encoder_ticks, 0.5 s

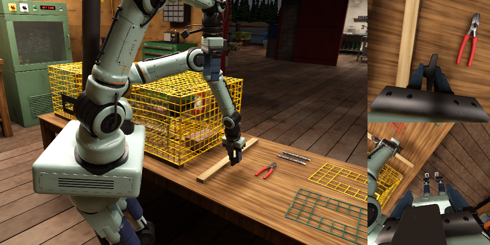R joints -42 18 5 92 -20 80 46, 300 36 1112, 2 1 -100, 8 -100 -1, 87. L joints -2 61 -18 87 -53 19 -91, 481 276 673, 21 23 -95, 73 -68 0, 29. Torso joints 326. Camera 121 -916 1284, 9 94 -34, 100 -9 2
1576,2257,2104,3093,1819,2962,2567,87,2029,2740,1841,3040,1442,2259,1013,29,326

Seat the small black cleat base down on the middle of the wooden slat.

1592,2378,2107,3226,1753,2691,2529,82,2238,2760,1959,2856,1500,2347,842,0,326
